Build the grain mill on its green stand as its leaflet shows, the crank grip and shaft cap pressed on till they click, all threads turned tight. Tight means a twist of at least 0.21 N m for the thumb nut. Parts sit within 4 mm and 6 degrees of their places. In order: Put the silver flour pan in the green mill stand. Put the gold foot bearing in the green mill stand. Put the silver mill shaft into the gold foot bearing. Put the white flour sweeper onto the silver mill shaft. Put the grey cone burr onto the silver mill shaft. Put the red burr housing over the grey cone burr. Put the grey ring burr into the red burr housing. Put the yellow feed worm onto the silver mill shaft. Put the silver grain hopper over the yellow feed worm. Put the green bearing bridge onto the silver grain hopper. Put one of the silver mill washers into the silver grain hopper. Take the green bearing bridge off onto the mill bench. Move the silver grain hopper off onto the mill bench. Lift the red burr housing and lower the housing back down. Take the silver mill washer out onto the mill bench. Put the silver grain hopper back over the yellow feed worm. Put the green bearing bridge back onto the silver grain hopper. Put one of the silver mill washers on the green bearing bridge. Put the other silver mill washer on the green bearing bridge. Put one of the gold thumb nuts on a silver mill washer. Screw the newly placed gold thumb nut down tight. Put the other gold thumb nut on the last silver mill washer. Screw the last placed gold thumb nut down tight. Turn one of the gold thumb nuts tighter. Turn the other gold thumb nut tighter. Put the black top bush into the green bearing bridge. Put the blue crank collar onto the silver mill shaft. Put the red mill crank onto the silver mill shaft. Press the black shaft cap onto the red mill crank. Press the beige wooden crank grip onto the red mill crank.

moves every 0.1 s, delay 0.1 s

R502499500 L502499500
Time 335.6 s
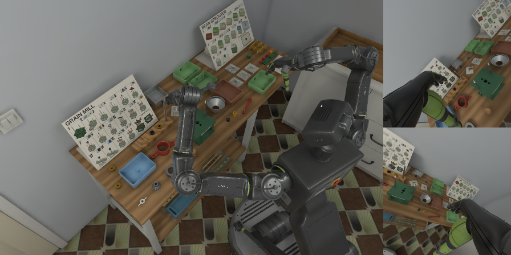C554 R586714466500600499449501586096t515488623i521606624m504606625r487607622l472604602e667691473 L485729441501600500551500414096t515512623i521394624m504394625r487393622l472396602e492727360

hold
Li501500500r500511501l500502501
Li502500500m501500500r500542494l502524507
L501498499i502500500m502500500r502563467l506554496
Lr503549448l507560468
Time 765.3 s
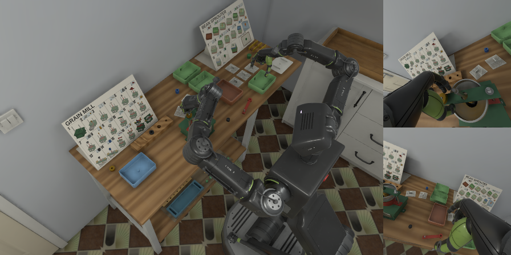C554 R578741513480596483438501578052t515500625i515592625m507544574r490540566l479539560e673728497 L496771471501600499593499462033t515477624i524430625m506429625r490460566l479461560e502720386

L484499483e493497485
L491499479
L495500478t494494499
L505499482t494492499
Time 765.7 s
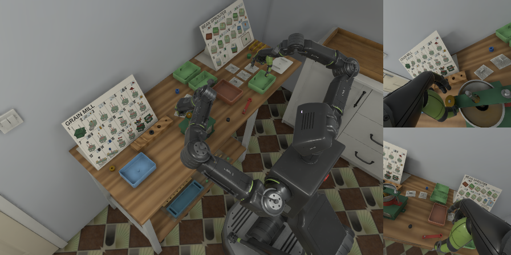C554 R578740512480596483438501578052t515500625i515592625m507544574r490540566l479539560e673727497 L490771468501600500592499462039t520484625i524429625m506429625r490460566l479461560e500719380

L516499489
L521499502t500500501
L518499515
L513499524i500503500
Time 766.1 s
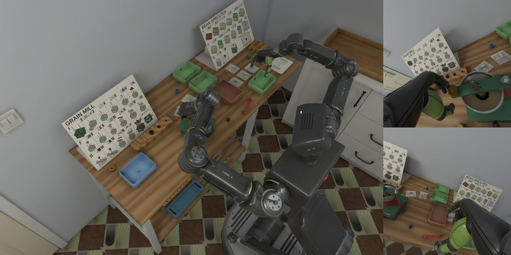C554 R578740512480597483438501578052t515500625i515592625m507544574r490540566l479539560e672727497 L494771462500600500593500463033t514476624i523426625m506430625r490460566l479461560e499718377

L507499523t501500500i500507500
L498499507i500504500
L488499489i500501500e494499488
L488499486i500499500
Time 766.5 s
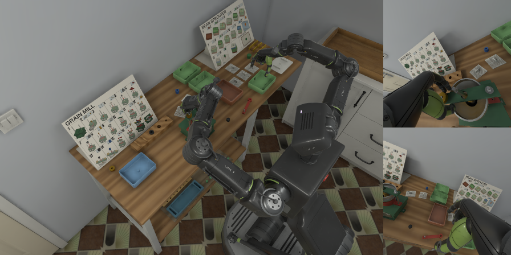C554 R578741513480596483438501578052t515500625i515592625m507544574r490540566l479539560e673728497 L496771470501600499593499462033t515477625i524430626m506428625r490460566l479461560e502719385

L495499493
hold
hold
hold
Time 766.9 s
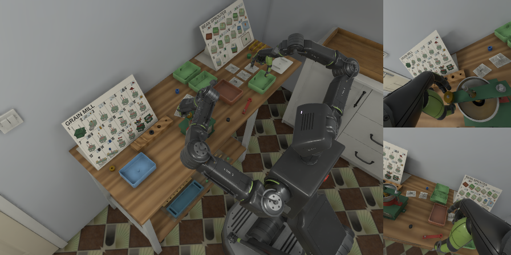C554 R578740512480597483438501578052t515500625i515592625m507544574r490540566l479539560e673727497 L493771467501600500593499462033t515477625i524429626m506429625r490460566l479461560e500719381

L500499498
Ri500501500
Rt500497500i502504500m499501511
Rt500493500i505508500m498514535
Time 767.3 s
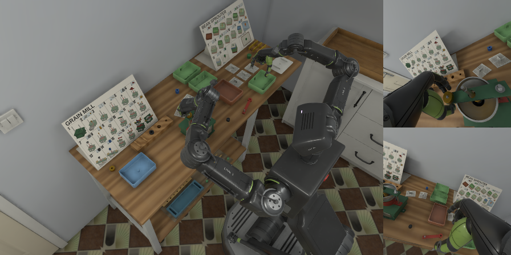C554 R578740512480596483438501578052t515500625i515593625m507544574r490540566l479539560e673727497 L493771467501600500593499462033t515477625i524429626m506429625r490460566l479461560e500719381

Rt500490499i506510499m499537546
Rt500491499i506507500m501557536
Ri504505499m502541516
Rm501526501
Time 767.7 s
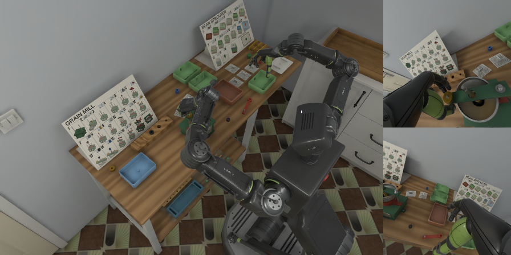C554 R578740512480596483438501578086t515490624i522603625m505579624r490540566l479539560e673727497 L493771467501600500593499462033t515477625i524429626m506429625r490460566l479461560e500719381

Rm500511499
hold
hold
hold
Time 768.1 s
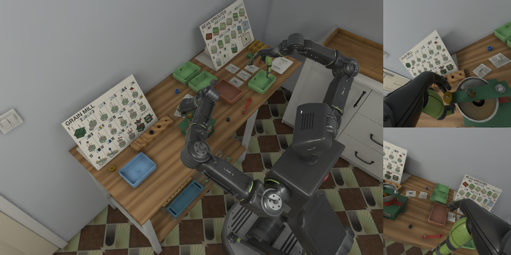C554 R578740512480596483438501578096t515488623i524606624m506606626r490540566l479539560e673727497 L493771467501600500593499462033t515477625i524429626m506429625r490460566l479461560e500719381

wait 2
R488500495501498499500t500516501i500484501m500488499 L500492499
R474501492502496499500 L500486497
R462501489503495498500t500514500i500487500m500489499 L498482491501500500500
R455502486503494498500t500512500i500488500m500487500 L495480484502501499500
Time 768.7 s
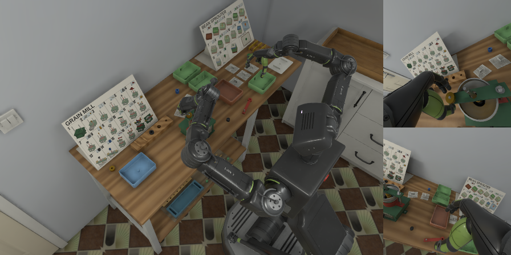C554 R571741511482597484435501576075t515503624i524591625m506595625r490540566l479539560e669725498 L493767467501600500593499462033t515477625i524429626m506429625r490460566l479461560e501718381

R451502485504493498500t500507500i500488500m500487500 L492480472503502499500
R451502485504493498500t500508500i500495500m500488500e458479500 L490482462503503498500e488494458
R452502485504493498500i500496500m500495500e456481498 L489483455504503498500
R452502486504493498500t500504500m500496500e455485497 L488484452504503498500
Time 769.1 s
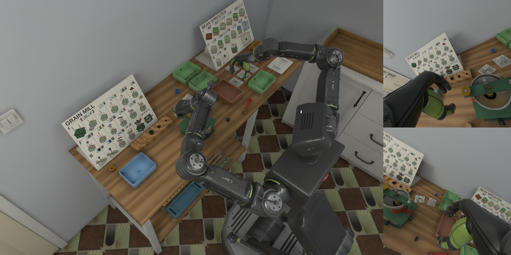C554 R549743505488598487427500569052t515513624i524580625m506580625r490540566l479539560e651715500 L489759454503600504591499459033t515477625i524429626m506430625r490460566l479461560e497715368

R451503486503493498500t500503500m500499500e453489495 L488485451504503497500
R451503486503493498500t501515498i499492499m500492499r500500498l500500498 L487485451504503497500
R451503486504493498500t500506500i500496500m500497500r499500500l500500499 L487485451504503497500
R451503486504493498500t500497500i500502500m500501500r500500501l500500501 L488484451504503497500
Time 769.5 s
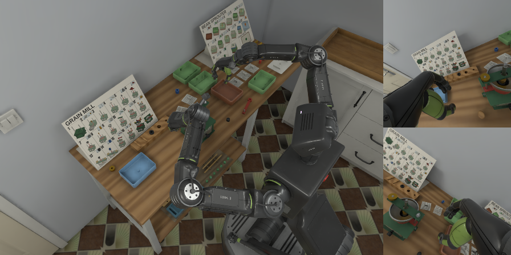C554 R528745499493599491420500560036t516523624i523574625m506575624r490540565l479539559e630710497 L484753433507599511589499455033t515477625i524429626m506430625r490460566l479461560e493718344

R451503486504493498500t499492501m500504501l500500501 L488484452505503498500
R453503487504493499500 L488485453504504498500e508516453
R454503488504493499500 L489485454504504497500
R456502489503493498500 L490486456504503497500
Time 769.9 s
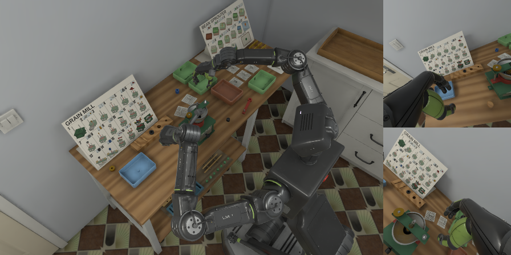C554 R509746494497600495415500552045t515517624i523577625m506578625r490540566l478539560e608710491 L479747415510598517587500451033t515477625i524429626m506430625r490460566l479461560e495725321

R461502490503494498500 L491488462503502498500
R471502492503496499500 L493490471502502499500
R486500497 L498493484
R498499500
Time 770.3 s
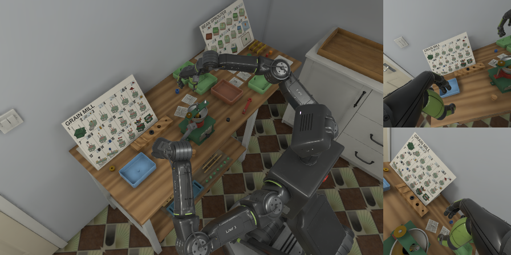C554 R491748489501600499410501544046t515516624i523578625m506578625r490540566l478539560e589714481 L474742398514597522585500448033t515477625i524429626m506430625r490460566l479461560e499732308

R503498502500500501500
L502499501500500500500
hold
L500499499 B500501500
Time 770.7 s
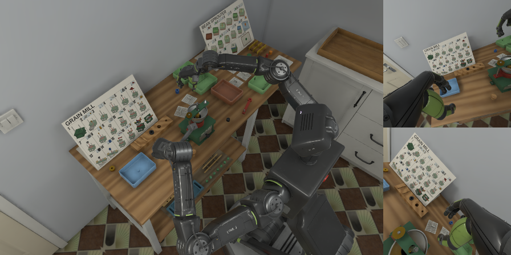C554 R491748489500600499410500544046t515516624i523578625m506578625r490540566l478539560e588714480 L474742397514597522585500447033t515477625i524429626m506430625r490460566l479461560e499733307

R501499499 B502507504
B506519510
B510533516
B513543521
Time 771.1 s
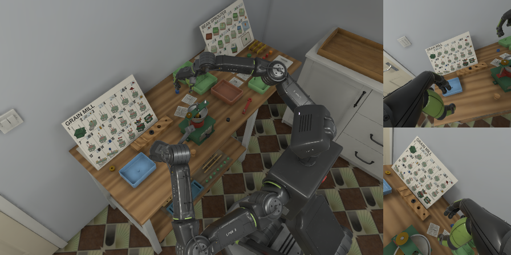C554 R487748486499600499410500543046t515516624i523578625m506578625r490540566l478539560e584715477 L472741394513597522586500449033t515477625i524429626m506430625r490460566l479461560e497733304

B514548525
B514550526
B513547523
B511538519
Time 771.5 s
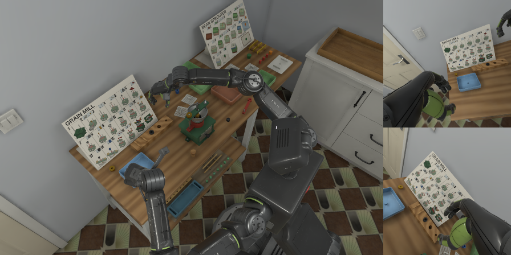C554 R457748462501600500406501535046t515516624i523578625m506578625r490540566l478539560e559715464 L449742369512596524590499456033t515477625i524429626m506430625r490460566l479461560e485733285

B508526514
B504513507
B503508504
B507514507
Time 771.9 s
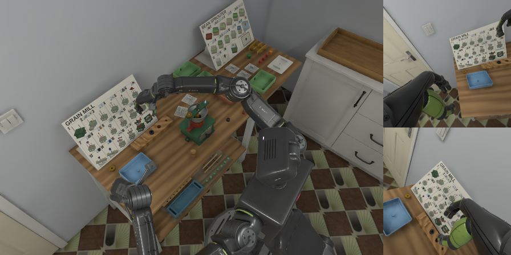C554 R446748451500600500405500532046t515516624i523578625m506578625r490540566l478539560e546714456 L442742358511596524591499459033t515477625i524429626m506430625r490460566l479461560e479732273

B513527514
B517540520
L492504493 B520548524
B521549525
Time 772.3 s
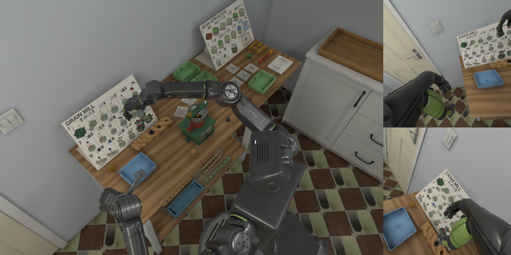C554 R431748438500600499404500528046t515516624i523578625m506578625r490540566l478539560e531715447 L431742345510597524593500463033t515477625i524429626m506430625r490460566l479461560e473733263

B520546524
B517539520
B512528515
B506515508
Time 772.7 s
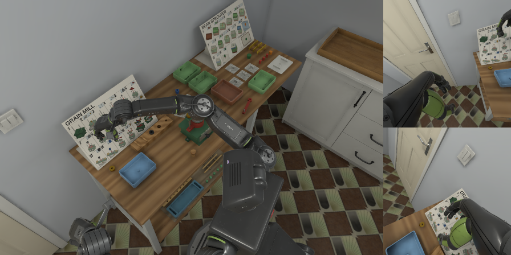C554 R408748416501600500402501521046t515516624i523578625m506578625r490540566l478539560e508714433 L414742322509596525595499470033t515477625i524429626m506430625r490460566l479461560e461733244

hold
hold
hold
hold
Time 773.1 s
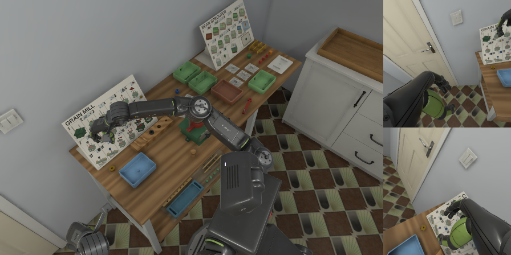C554 R407747414500600499402500520046t515516624i523578625m506578625r490540566l478539560e504714430 L414741321508597525595500470033t515477625i524429626m506430625r490460566l479461560e459732240

hold
hold
hold
hold
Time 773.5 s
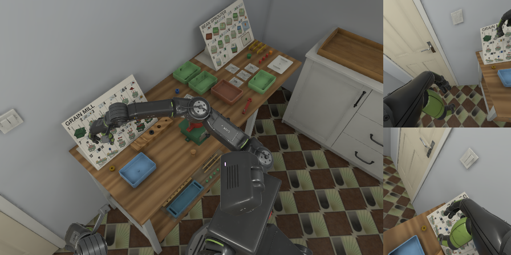C554 R406748413500600500402501520046t515516624i523578625m506578625r490540566l478539560e503715429 L412742320508596525596499470033t515477625i524429626m506430625r490460566l479461560e460733240

R500512502 L502498501
R497527502 L501499500
R494539503
R493546504
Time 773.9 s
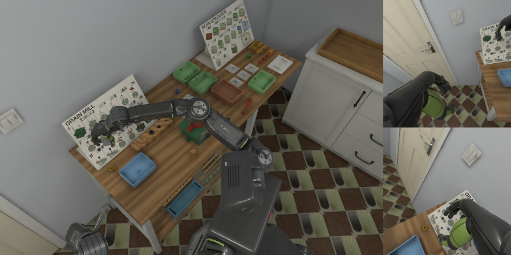C554 R405756414500600499402500520046t515516624i523578625m506578625r490540566l478539560e502717430 L413742320508596525595500470033t515477625i524429626m506430625r490460566l479461560e460733240

R494550505
R494550505
R494550505
R493550504
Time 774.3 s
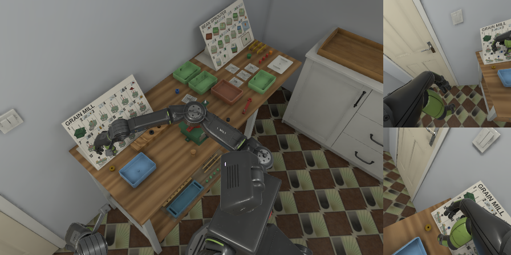C554 R401778416501600499402501520046t515516624i523578625m506578625r490540566l478539560e500727433 L413742320508596525595499470033t515477625i524429626m506430625r490460566l479461560e460733240

R493551504
R493548504
R495541504
R497530504
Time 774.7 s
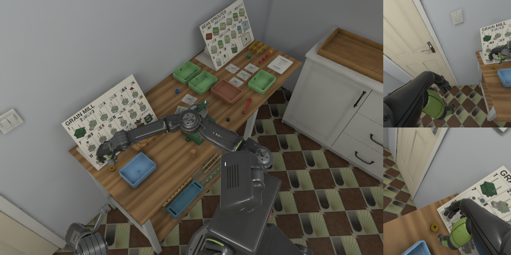C554 R398798417501600499402501520046t515516624i523578625m506578625r490540566l478539560e496739432 L413742320508596525595500470033t515477625i524429626m506430625r490460566l479461560e460733240

R499516502
R501504500
hold
hold
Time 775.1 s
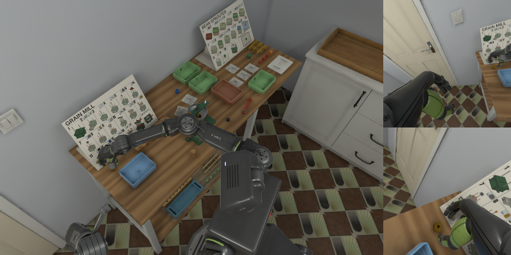C554 R396806418500600499402500520046t515516624i523578625m506578625r490540566l478539560e494744431 L413742320508596525595500470033t515477625i524429626m506430625r490460566l479461560e460733240

hold
hold
R501498501
R501498502
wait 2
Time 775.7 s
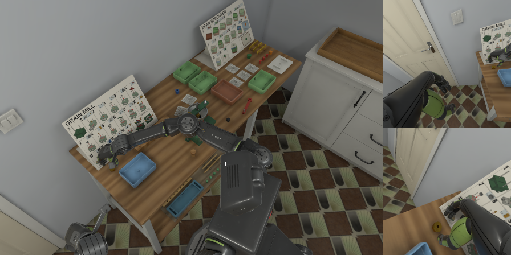C554 R396806418500600499402500520046t515516624i523578625m506578625r490540566l478539560e494744431 L413742320508596525595500470033t515477625i524429626m506430625r490460566l479461560e460733240

R502506500
R502512500
R501515500
R501515500
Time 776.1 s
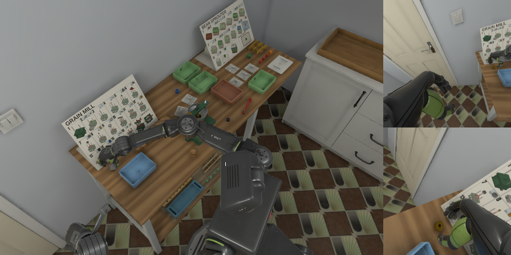C554 R396810418500600499402500520046t515516624i523578625m506578625r490540566l478539560e494746431 L413742320508596525595500470033t515477625i524429626m506430625r490460566l479461560e460733240

R502513500
R502510500
R501508500
R501506500
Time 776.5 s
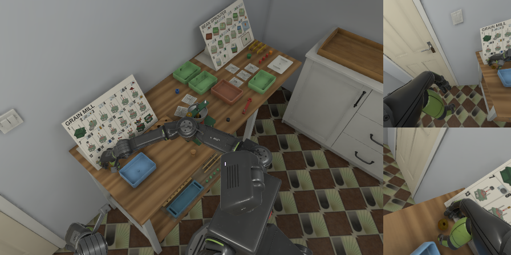C554 R396816418500600499402500521046t515516624i523578625m506578625r490540566l478539560e494749431 L413742320508596525595499470033t515477625i524429626m506430625r490460566l479461560e460733240

hold
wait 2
R502499500t500507500i500496500m500495500
hold
Rt500506500i500496500m500495500
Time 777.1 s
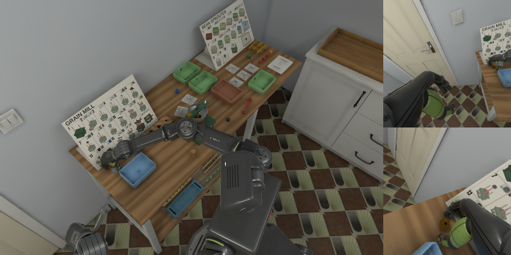C554 R396817418500600499402500521044t515518624i523577625m506577625r490540566l478539560e494750430 L413742320508596525595500470033t515477625i524429626m506430625r490460566l479461560e460733240

Rt500504500i500496500m500495500
Rt500504500i500496500m500495500
Rt500504500i500496500m500495500
Rt500505500i500496500m500495500
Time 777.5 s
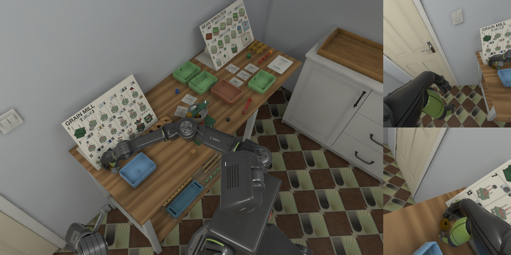C554 R396817418500600499402500521032t515524625i523572625m506571625r490540566l478539560e494750430 L413742320508596525595500470033t515477625i524429626m506430625r490460566l479461560e460733240

Rt500505500i500496500m500495500
Rt500505500i500496500m500495500
Rt500500499i500496500m500500499
Rt500506498i500499499m500498498r500500499
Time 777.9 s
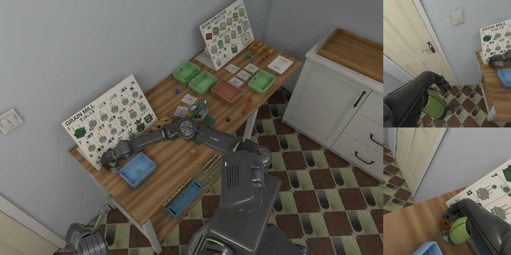C554 R396817418500600499402500521024t515527625i524567625m506565626r490540566l478539560e494750430 L413742320508596525595500470033t515477625i524429626m506430625r490460566l479461560e460733240

Rt501514496i499496498m500494497r500500497l501500498
Rt502520494i499494498m500491497
Rt501515496i499494499m500493498r500500497l501500497
Rr500500497
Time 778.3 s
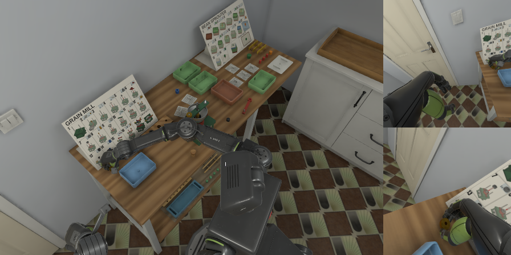C554 R396817418500600499402500521021t515529624i524566625m506565625r490540564l479539559e494750430 L413742320508596525595499470033t515477625i524429626m506430625r490460566l479461560e460733240

Rm500492498r500500497l500500497
Ri499493498r500500497
Rm500492497r500500497l500500498
Rt501515496r500501497l500501498
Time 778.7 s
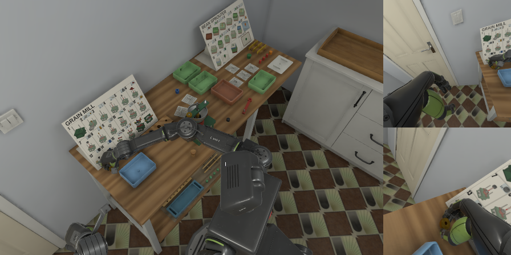C554 R396817418500600499402500521021t515529624i524566625m506565625r491540560l479539555e494750430 L413742320508596525595500470033t515477625i524429626m506430625r490460566l479461560e460733240

Rm500492497l500501498
Rt501516495l500501498
R503496500i499493498r499501499
R504490500t502517495m500491497r499501499l500501499
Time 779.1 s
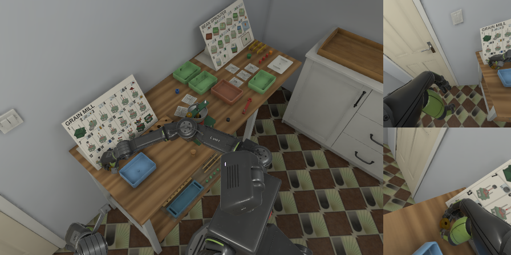C554 R396817418500600499402500521021t515529624i524566625m506565625r491541558l479540552e494750430 L413742320508596525595500470033t515477625i524429626m506430625r490460566l479461560e460733240

R508480501i499492498l500501499e505484507
R514470501499499501500r500501499e510474514
R521461501t502519494m499490496e516468519
R525455502500499500500i498491498r500501499e520468520
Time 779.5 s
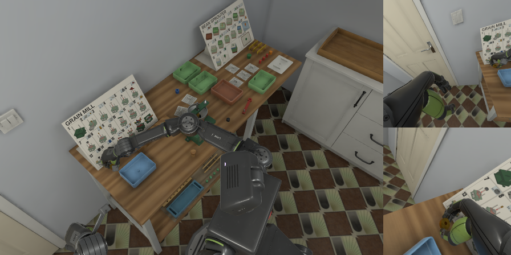C554 R400810418500600499402500520021t515529624i524566625m507565625r490542556l478542551e496743435 L413742320508596525595499470033t515477625i524429626m506430625r490460566l479461560e460733240

R529453502500498499500e523469520
R531453501
R532455501500499500500
R534456501500498500500
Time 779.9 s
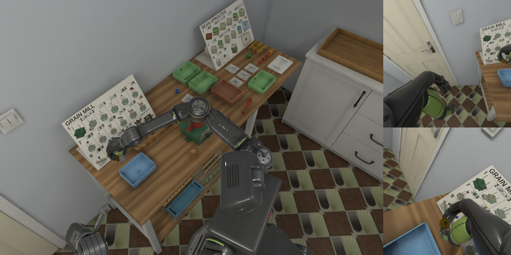C554 R411790419500600499402500518020t516530624i524566625m505564625r490543556l478542551e507729444 L413742320508596525595500470033t515477625i524429626m506430625r490460566l479461560e460733240

R536457502
R537457502500498499500
R537458502
R537458502500498499500
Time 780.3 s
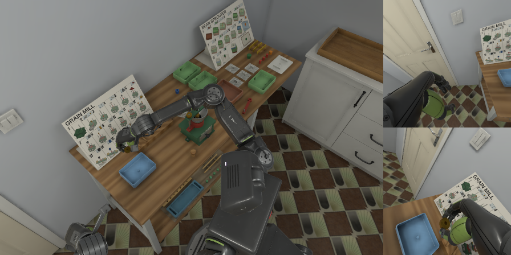C554 R426772420499600500401499516020t516530624i524566625m505564625r490543556l478542551e520718451 L413742320508596525595499470033t515477625i524429626m506430625r490460566l479461560e460733239

R537458502e532482507
R536459501499498499500e530484505
R533463501
R527469502500499499500
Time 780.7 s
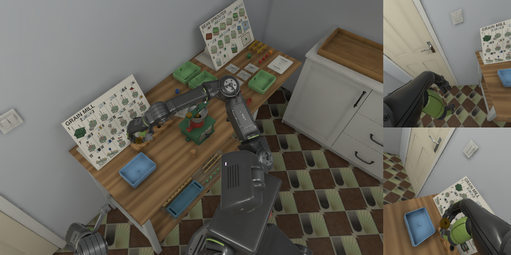C554 R442755420499600499401500513020t516530624i524566625m505564625r490543556l478542551e534711455 L413742320508596525595499470033t515477625i524429626m506430625r490460566l479461560e460733240

R518479501
R508490501
hold
Rt501518495i498490497
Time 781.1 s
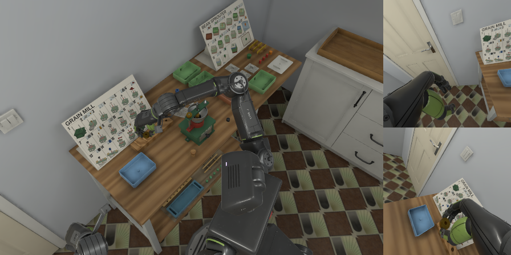C554 R449746421500600500401500512020t516530624i524566625m505564625r490543556l478542551e540709456 L413742320508596525595500470033t515477625i524429626m506430625r490460566l479461560e460733240

hold
B500497498
B498488493
B496475486
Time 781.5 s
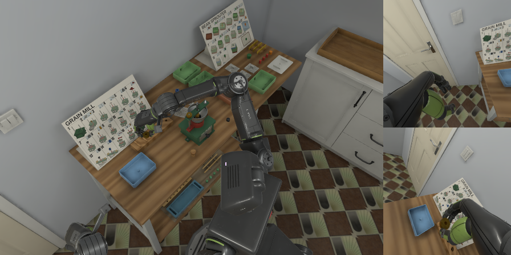C554 R449746421501600500401501513020t515530624i524566625m505564625r490543556l478542551e541709456 L413742320508596525595499470033t515477625i524429626m506430625r490460566l479461560e460733240

R505499505 B495463478
R506499506499500501500 B494452471
B492444467
B491439464
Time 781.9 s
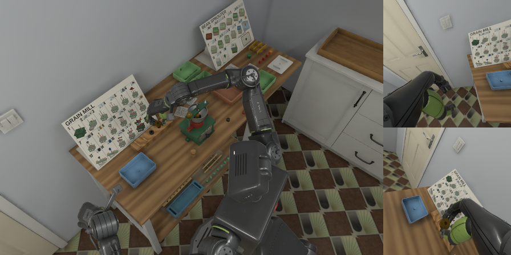C554 R464746439500600500402500519020t515530624i524566625m505564625r490543556l478542551e558709469 L421742341510596525593500464033t515477625i524429626m506430625r490460566l479461560e462733258

B490438463
B490439464
B491444467
B493451471
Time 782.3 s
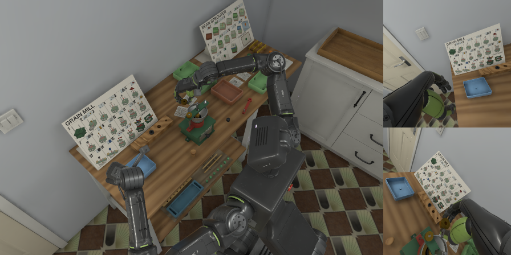C554 R488746466500600499404500528020t515530624i524566625m505564625r490543556l478542551e588709488 L436742373512597523590499455033t515477625i524429626m506430625r490460566l479461560e471733289

B494461476
B496472483
B498485491
hold
